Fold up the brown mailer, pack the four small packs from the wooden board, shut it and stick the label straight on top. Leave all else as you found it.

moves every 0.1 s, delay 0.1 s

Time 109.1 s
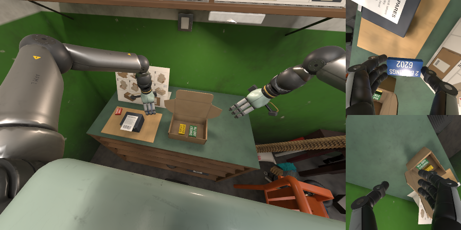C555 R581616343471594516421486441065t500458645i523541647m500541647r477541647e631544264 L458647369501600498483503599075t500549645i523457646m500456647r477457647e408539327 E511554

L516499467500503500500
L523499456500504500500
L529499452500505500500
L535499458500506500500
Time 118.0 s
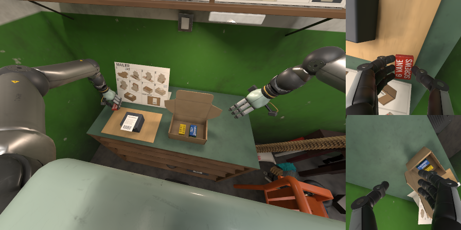C555 R581616343471594516421486441065t500458645i523541647m500541647r477541647e631544264 L390655384505600501400505499035t500527645i523474646m500474646r477475646e386553315 E511554

L500477499e501488502
Le504498504
hold
L500499498
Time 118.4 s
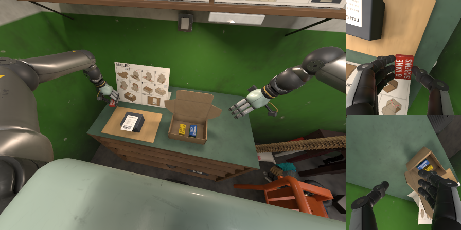C555 R581616343471594516421486441065t500458645i523541647m500541647r477541647e631544264 L390647384505600500400505499035t500527645i523474646m500474646r477475646e384547314 E511554

L503498497
L517498491500501500500
L533499485500502500500
L545499480500502500500
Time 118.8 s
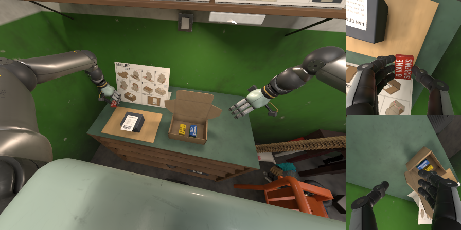C555 R581616343471594516421486441065t500458645i523541647m500541647r477541647e631544264 L395647382505600500400505500035t500527645i523474646m500474646r477475646e383547313 E511554

L552499477500502500500
L556499475500503500500e502498503
L555499475500503500500e506498506
L556498476500503499500e511499509
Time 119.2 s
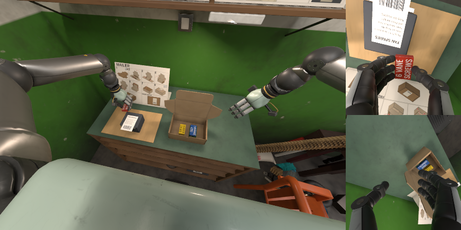C555 R581616343471594516421486441065t500458645i523541647m500541647r477541647e631544264 L418647372504600500400504504035t500527645i523474646m500474646r477475646e381546312 E511554

L555499476500502499500e514499512
L555499476500502500500
L555500475500503500500
L555499475500503499500
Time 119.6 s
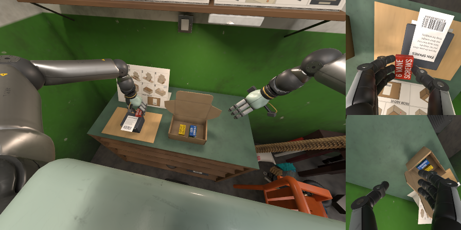C555 R581617343471594516421486441065t500458645i523541647m500541647r477541647e631545264 L443649362504600500400504508035t500527645i523474646m500474646r477475646e387547316 E511554

L555498476500503499500
Re498500502 L556499477500503499500e536501520
L556500479499503500500
L556499484500503500500
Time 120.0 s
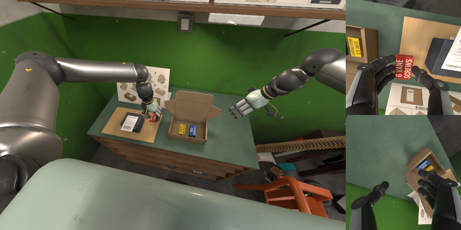C555 R581617343471594516420486441065t500458645i523541647m500541647r477541647e631544264 L467648352505600500401505512035t500527645i523474646m500474646r477475646e399548324 E511554

L558499488500503499500
L559499490500503499500
L557499491500502500500e555503512
L554502492500502500500e554502507
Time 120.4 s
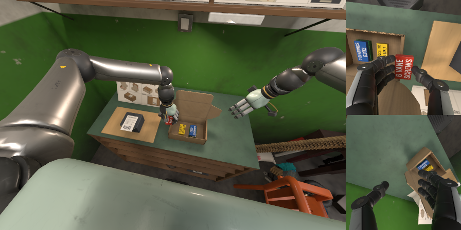C555 R581616343471594516420486441065t500458645i523541647m500541647r477541647e631544264 L493648347505600499401505516035t500527645i523474646m500474646r477475646e419550331 E511554

L547507493500503500500
L531519495
L515532497
L504538498501500499500
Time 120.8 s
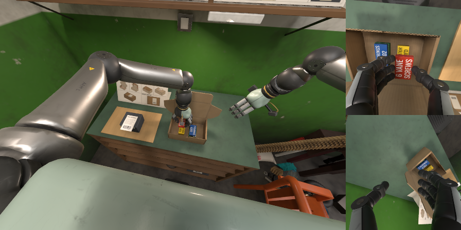C555 R581616343471594516420486441065t500458645i523541647m500541647r477541647e630543264 L510654345504600498402504519035t500527645i523474646m500474646r477475646e439552333 E511554

L499535499
L498525499
L499516499t500490497i500505499m500506499r500505499
L499507499t500497499i500502500m500502500r500502500
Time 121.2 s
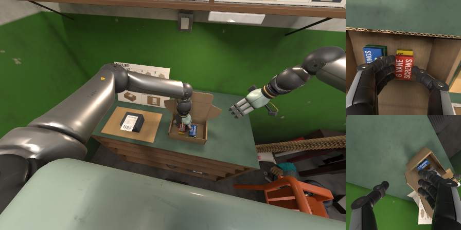C555 R581616343471594516421486441065t500458645i523541647m500541647r477541647e631543264 L511667344505600499402505519035t500527645i523474646m500474646r477475646e443561332 E511554

Lt500501500i500499500m500499500r500499500
hold
Li500499500m500499500r500499500
Lt500501500i500499500m500499500r500499500
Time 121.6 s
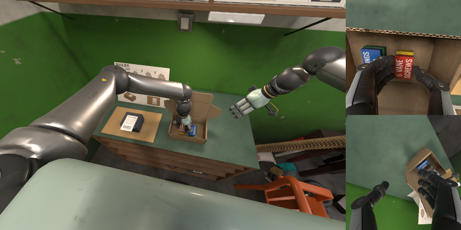C555 R581616343471594516421486441065t500458645i523541647m500541647r477541647e630544264 L511669344505600499402505519038t500529645i523473647m500473647r477473646e443563332 E511554

Lt500503500i500497500m500497500r500497500
Lt500506500i500495500m500495500r500495500
Lt500505500
Lt500503500
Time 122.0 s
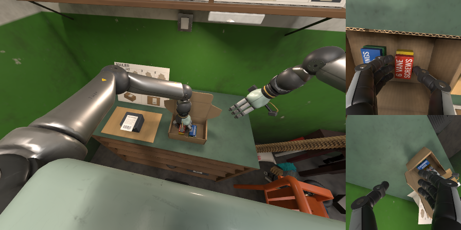C555 R581616343471594516421486441065t500458645i523541647m500541647r477541647e630544264 L511669344505600499402505519045t500532645i523469647m500469647r477470647e443563332 E511554

R498499499 L499497499
R495499501 L499485499
R491498503 L499471500e496481502
R488498504 L497456500e493472503
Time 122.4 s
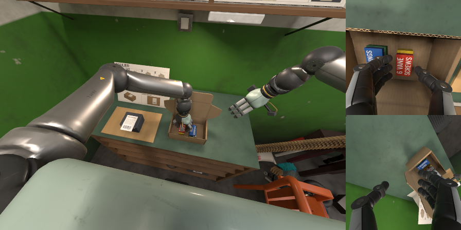C555 R580616343471594516420486441065t500458645i523541647m500541647r477541647e630544264 L511664344505600499402505519048t500534645i523468647m500468647r477468647e442561332 E511554

R486498504 L493446499t500501500i500499500m500499500r500499500e489466503
R487498504 L482445498500500499500
R486497505 L472446497499500498500t500502500i500498500m500498500r500498500e467457498
R486498505 L464449497499500498500e464449493
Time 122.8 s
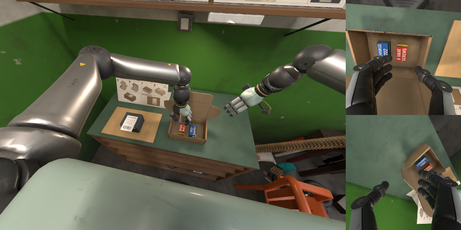C555 R575616346471594516421486441065t500458645i523541647m500541647r477541647e628543268 L506642344506600500402506519049t500534645i523467647m500467647r477467647e435548333 E511554

R486497505 L463452499499502498500t500502500e461457489
R487497505e491495512 L469460505501508496500t500502500i500498500m500498500r500498500
R487498505500499500500 L477470513503515495500
R486499506 L484479522505523494500t500503500i500497500m500497500r500496500
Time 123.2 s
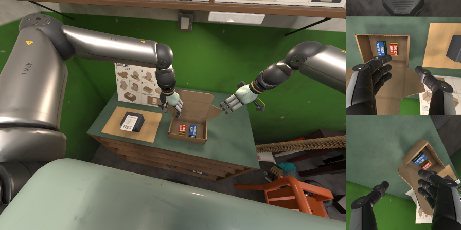C555 R569615349472595516421486441065t500458645i523541647m500541647r477541647e626542272 L493622346511599501405511528053t500536645i523465647m500465647r477466646e418530329 E511554

R487499505 L491486527507529492500t500502500i500499500m500498500r500498500
R488498505 L493488530508531491500t500505500i500496500m500496500r500496500
R488498505 L493489529509531492500t500502500i500498500m500498500r500499500
R488498504 L494490525508527493500t500504500i500496500m500496500r500496500
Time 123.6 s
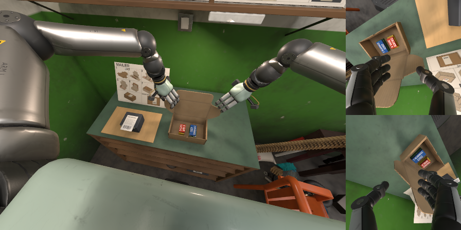C555 R564614351471595516421486440065t500458645i523541647m500541647r477541647e623542276 L489616358524597504427516567059t500539645i523463647m500462647r477462646e406527324 E511554

R490498502 L495491521506522494500i500497500e493498497
R495499501 L497495512504513496500e498498499
hold
hold
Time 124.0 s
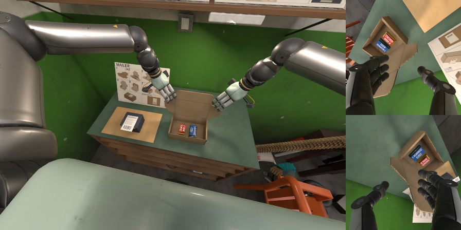C555 R561615353471595516421486440065t500458645i523541647m500541647r477541647e621542279 L487614366533594504449514585064t500542645i523460647m500460647r477460646e403527322 E511554

R500499498
hold
hold
R499498499 L499499499
hold
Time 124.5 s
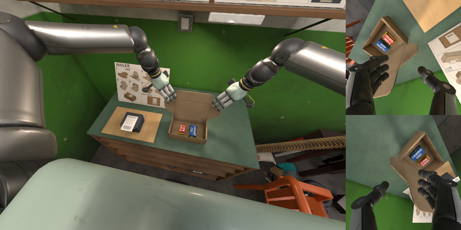C555 R561615353471594516421486440065t500458645i523541647m500541647r477541647e620542279 L487614366533594504449514585065t500542645i523460646m500459647r477459646e402527322 E511554

hold
hold
R496512500t500502500i500499500m500499500r500499500 L502512499t500498500i500501500m500501500r500501500
R493526501t500506500i500497500m500497500r500497500 L506526499t500494500i500503500m500503500r500503500
R491534503t500501500i500499500m500499500r500499500 L509534500t500498500i500501500m500501500r500501500
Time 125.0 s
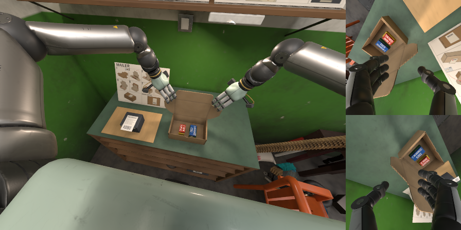C555 R560616353471594516421486440065t500458645i523541647m500541647r477541647e620543280 L487616366533594504448514584064t500542645i523460646m500460647r477459646e403528323 E511554

R491532504500502499500t500506500i500496500m500496500r500496500 L509532500500499501500t500499500i500501500m500501500r500501500
R493522501499506498500t500501500i500499500m500499500r500499500 L507522498500494503500t500499500i500501500m500501500r500501500
R496509498498511497500t500504500i500498500m500498500r500498500 L503509496500489504500t500494500i500503500m500503500r500503500
R497500495497514498500t500512498i500494499m500494499r500494499 L500500494499486503500t500497500
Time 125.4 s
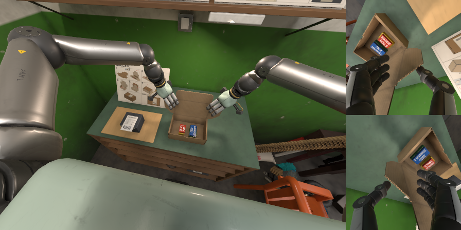C555 R557630354473595516418486444058t500462645i523538647m500538647r477538647e617549282 L491629366530595504445514582060t500539645i523461647m500461647r477461646e408535326 E511554

R498496493497517500500t500501500i500497500m500497500r500497500 L499496493498483500500t500496500e500500500
R497494493499522508500t500505499i500496500m500496500r500496500 L499494493496478492500t500488498i500506499m500506499r500506499e482505494
R497493491501526517500t500495501i500501501m500501501r500501501 L500494491494475484500t500485497i500508499m500508499r500508499
R496493490503528522500t500495500m500502500r500502500 L500495488494472479500t500490498i500505500m500505500r500506500
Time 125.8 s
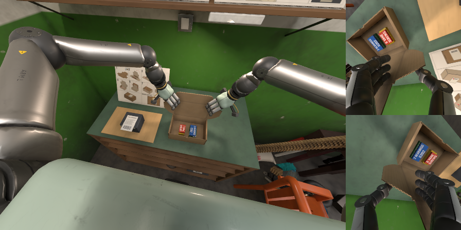C555 R556629352475595519407482468049t500467644i523534646m500534646r477534646e619551281 L491628364531595509426518564052t500534645i523465646m500465646r477464646e405536325 E511554

R495494489504528523500t500495501i500501500m500501500r500501500 L502495487496471476500t500501500i500500501m500500501r500502500
R494496489504529524500t500494500i500503500m500503500r500504500e523518457 L502496488496471475500t500511501i500493501m500493501r500496500
R493497490504528525500t500496500i500502500m500502500r500502500 L503496489494472475500t500506501i500499500m500499500r500501500
R493496492502524528500t500494500i500505500m500505500r500505500 L504496490491476473500t500507501i500497500m500497500r500498500
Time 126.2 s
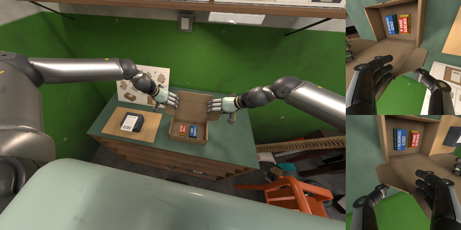C555 R553627349457582539413451506056t500462645i523535647m500535647r477536647e631559263 L492626360555581520417549527047t500532644i523467647m500467647r477466646e386547316 E511554

R494496493501520532500t500497500i500502500m500502500r500504500 L504496491489480470500t500505501m500499500e473525473
R497496495502514536500t500494500i500505500m500504500r500507500 L501497493488486467500t500508500i500495500m500495500r500494500e475523472
R501496496503508537500t500496500i500502500 L498497495488492465500t500505500i500498500m500498500r500496500
R505496497502504537500t500494500i500504500m500505500r500508499 L495498498488496465500t500507500i500496500m500496500r500493500
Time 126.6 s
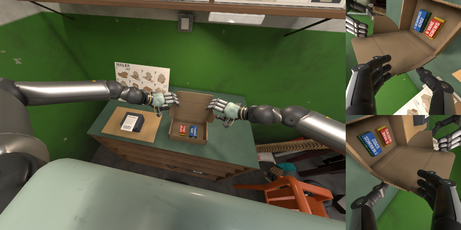C555 R551625347439556556449418527065t500456645i523539647m500539647r477540647e636566246 L494624357577556530443582493057t500539645i523464647m500464647r477465646e374557304 E511554

R508498499500502537500t500496500m500503500 L493500501486498466500
R509500503492500533500i500503500m500503500r500505500 L494501505480500472500t500507500i500494500m500494500r500494500
R508503506484498530500i500503500r500500501 L496503508473503478500t500504500i500496500m500496500r500498500
R507504509477496527500i500502500r500498501e491516517 L498504511468504484500t500505500i500495500m500495500r500497500
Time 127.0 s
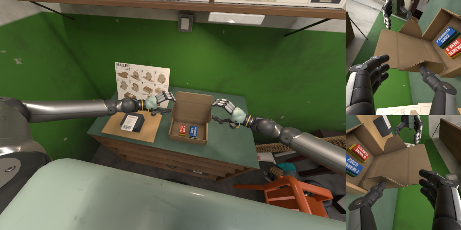C555 R554623347421522557498406534075t500450645i523543647m500543647r477547646e636574240 L492623358595521525487594469069t500547645i523460647m500460647r477458646e371568298 E511554

R506507510473495524500t500501500m500501500r500497500e490514521 L499506511466505489500
R504506509474495519500t500502500 L500506510469505492500t500501500
R502506507478496515500t500503500 L500506507475504495500
R501502503487498508500 L500503503485502497500t500498500
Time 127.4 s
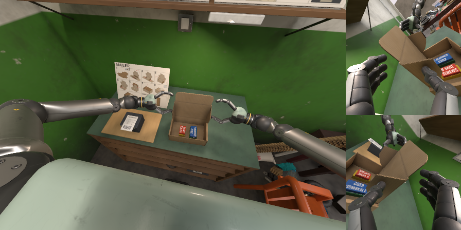C555 R556626351412512546525429566076t500450645i523544647m500544647r477545647e632579246 L490625363599512510499570429077t500551645i523456647m500456647r477455646e376574302 E511554

R500500500496499502500t500503500 Lt500497500
hold
Rt500502500 Lt500497500
R499500499499500501500t500502500 L501499499498501500500t500497500
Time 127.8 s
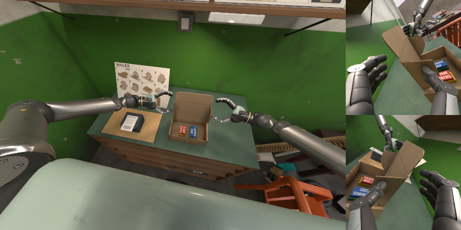C555 R557626352410511543528440574074t500453645i523544647m500544647r477545647e631581248 L490626364599510507499560420076t500549645i523455647m500456647r477455646e378575303 E511554

R499504500490496504500 L502503498489503500500t500497500
R498508501481491508500 L503507497479506500500
R496511502474487510500 L504511497473509500500t500498500
R494513502472483509500t500502501i500499500m500498500r500498500 L506512497471513501500t500498500i500502500m500502500r500502500
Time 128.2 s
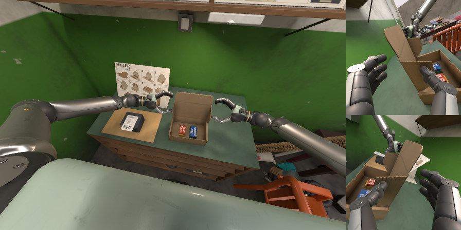C555 R556628353407511535527453584072t500454645i523544647m500544647r477545647e629582253 L491628364599511500495546411073t500546645i523455647m500456647r477455646e380577305 E511554

R490510502476480505500t500503500m500499500 L509509496475517503500t500497500i500501500m500501500
R488506502483479502500t500509500i500496500m500495500r500495500 L511505496483519504500t500491500i500505500m500505500r500505500
R489501499491486500500t500517498i500491500m500491500r500491500 L510502495492514503500t500482498i500510499m500509499r500510499
R491499497t500520497i500489499m500489499r500489499 L508499494t500480497i500512499m500512499r500511499
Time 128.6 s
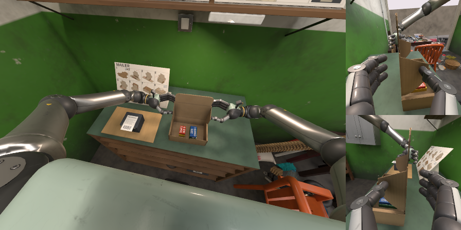C555 R553633353401509504503488599067t500458645i523543647m500543647r477543647e616580275 L494632361596510472471511405068t500543645i523457647m500457647r477457646e394579314 E511554

R491499494t500525494i500485498m500485498r500485498 L507498492501500501500t500476494i500515498m500515498r500515498
R491498495501502499500t500517496i500487498m500487498r500488498 L507498493501498500500t500504502i500500501m500500501r500500501
R492499498502504499500t500489503i500501501m500502501r500502501 L508499495501496500500t500504502i500499501m500498501r500498501
R492499500502504499500i500502502m500503502r500503502 L508499497502495501500t500510503i500500501m500499501r500499501e496499499
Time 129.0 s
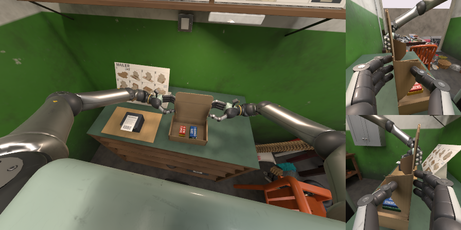C555 R549633352401510501500490600030t500480641i523529645m500527645r477528645e615579277 L498632359594510468467510406036t500524642i523469646m500470646r477470645e396579316 E511554

R491498500501505499500t500482504i500503501m500504501 L508499497502495501500t500507502
R491499500500505499500t500495502i500498500m500498500r500499500 L508499497501495501500t500503501i500501500r500501500
R493499500500505499500t500503500m500499500 L508499497501495500500i500504500m500504500r500503500
R492499501500505499500t500509498i500497499m500497499r500497499 L508499499500495500500t500494499i500502500m500502500r500502500
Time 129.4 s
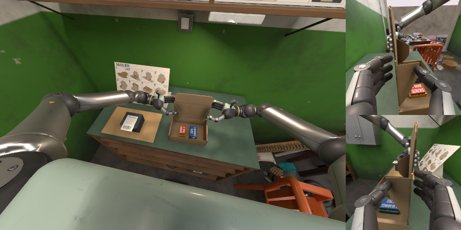C555 R546633352401512508506489599048t500465645i523531647m500530647r477531647e618582272 L501632358596512475474511404047t500533645i523468647m500469647r477469646e393578314 E511554

R492500502500505500500t500508498 L508500500499495500500t500493499i500502500
R492500503499505501500t500506499i500498500m500498500 L508500500499496500500t500493499i500502500m500502500r500502500
R493500502i500497500m500498500 L507501500499497500500t500495499i500503499r500503500
R495500502499502501500t500503500r500498500 L506501500499497500500t500496500m500503500r500503500
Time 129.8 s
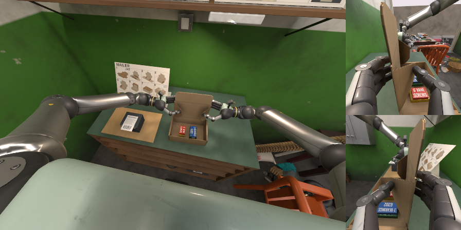C555 R542633354402512515513490599038t500472644i523529646m500528646r477528646e619585269 L505632359598512482481510402039t500528644i523471647m500471647r477471646e392580313 E511554

R495501502498502501500t500503500i500497500m500498500 L505501500498498500500t500497500i500503500m500503500r500503500
R495501502498501501500t500503500m500498500r500498500 L504500500498499499500t500497500i500503500
R496500502498500501500t500503500i500498500m500498500r500498500 L505500501498500499500t500497500i500503500m500503500r500502500
R496500503498500501500i500498500m500498500r500498500 L505500501497500500500t500497500i500503500r500502500
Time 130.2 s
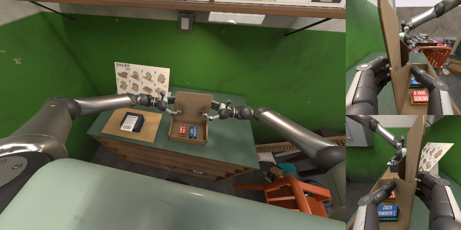C555 R541634355402511516516492598033t500476644i523526646m500526646r477526646e618586269 L507633359598511484483508402032t500524644i523474646m500474647r477474646e393582313 E511554

R496500503498501501500t500502500i500497500m500498500r500498500 L504500501497500500500t500497500i500503500m500503500r500503500
R496500502498501501500t500502500m500498500r500498500 L504500500498500499500t500496500i500503500r500503500
R497500501499500501500t500502500m500498500r500498500 L504500500t500496499i500504499m500503499r500503499
R498500500499500501500t500502500i500498500m500498500r500498500 L503500500499499500500t500495499i500505499m500504499r500504499
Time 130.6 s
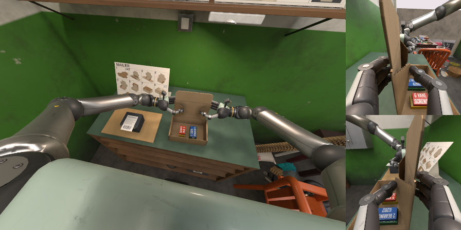C555 R539634356402510517516496599028t500478644i523524646m500524646r477524646e616587270 L509633360598509483483504402026t500521644i523476646m500477646r477477646e395583313 E511554

R498499500t500502500 Lt500495498i500505499m500504499
Rt500502500i500498500m500498500r500498500 Lt500495499i500505500r500503500
Rt500502500 L500499499t500494499i500505500m500504500r500503500
R499500499t500502500i500498500r500498500 Lt500494498i500505499m500504499r500503499
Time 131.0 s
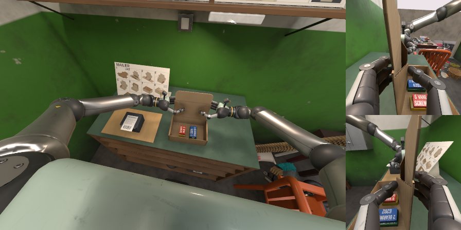C555 R539634357402509516516497599025t500479644i523522646m500522646r477522646e615588270 L509633361598509484484503401020t500518643i523479646m500480646r477480645e396584313 E511554

R499501499t500503500m500498500 Lt500493498i500506498m500505499r500504499
R500503499t500504499i500498499r500498500 Lt500493498i500507499m500506499r500504500
R500504499t500505499i500498499m500497500r500498500 Lt500493498i500507499r500504500
R500504499t500505499i500497500r500497500 Lt500493498i500507499m500506499r500504500
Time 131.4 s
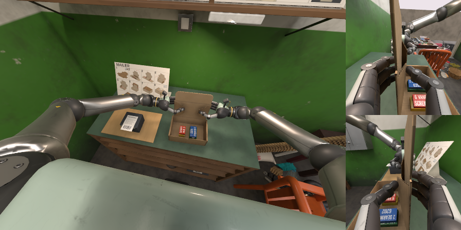C555 R538635357402509516516497599021t500481644i523520646m500520646r477520646e615588271 L509633361598509484484503401012t500513642i523483645m500484645r477484645e396584313 E511554

Rt500506499i500497500m500497500r500497500 Lt500493498i500507498m500507498r500505499
Rt500506498i500497499m500497499r500497499 Lt500492498i500507498m500507498r500505499
Rt500507498i500496499m500496499r500496499 Lt500491497i500508498m500507498r500506499
R500499499t500507497i500496499m500496499r500496499 Lt500489496i500509498m500508498r500506498
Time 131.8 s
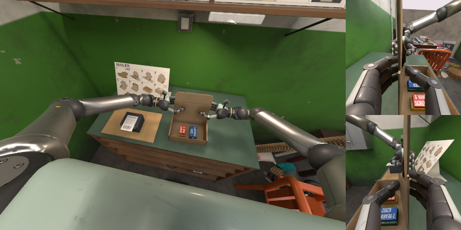C555 R538636357402509516516497599014t500485643i523517645m500517646r477517645e615589271 L509633361598509484484503401007t500511642i523485645m500486645r477487645e396584313 E511554

Rt500507498 L500499499t500488495i500510497m500509497r500507498
Rt500507497i500496499m500496499r500497499 Lt500487494r500508497
Rt500507498i500495499m500496499r500497500 L501501500m500510496
R501500499t500507498i500494499m500495499r500496500 L501502501t500488495m500508497r500507498
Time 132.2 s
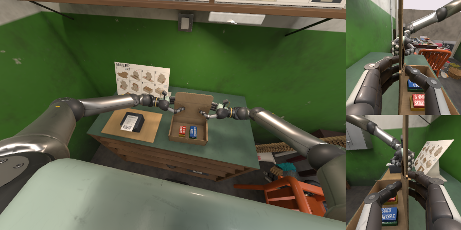C555 R539636357402509517516497599007t500489642i523514645m500514645r477514645e615589271 L509633361598509484484503401006t500511643i523486646m500487646r477488645e396584313 E511554

Rt500508497r500495499 L501503500t500490496i500508497r500506498
Rt500509496i500492498m500493498r500494498 L500503500500500500500t500491497i500507498m500507498r500505499
Rt500510496i500491497m500492498r500494498 Lt500492497m500506498r500504499
Rt500511495r500493498 Lt500492497i500506498m500505498
